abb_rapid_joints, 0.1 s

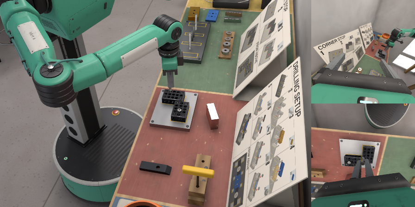R joints 83 27 -87 105 -98 91 -140, 540 -60 118, 2 -1 -100, -61 80 -2, 12. L joints 5 46 42 121 -78 85 -24, 467 434 332, 66 -68 -33, -71 -70 2, 110. Torso joints 689. Base. Camera 1074 -786 886, -46 55 -69, 80 59 -7
T_ROB_R: MoveAbsJ [82.8,27.4,-87.5,104.8,-97.6,90.9,-140.2], vmax, fine, tool0;
T_ROB_R: g_MoveTo 12.1;
T_ROB_L: MoveAbsJ [5.4,46.1,41.8,120.9,-78.1,85.4,-23.8], vmax, fine, tool0;
T_ROB_L: g_MoveTo 110.0;
Set_torso [688.8];
Set_base [0.0,0.0,0.0];

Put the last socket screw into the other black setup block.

T_ROB_R: MoveAbsJ [82.4,26.2,-88.7,106.3,-98.3,89.7,-154.8], vmax, fine, tool0;
T_ROB_R: g_MoveTo 0.1;
Set_base [0.0,-0.1,0.0];
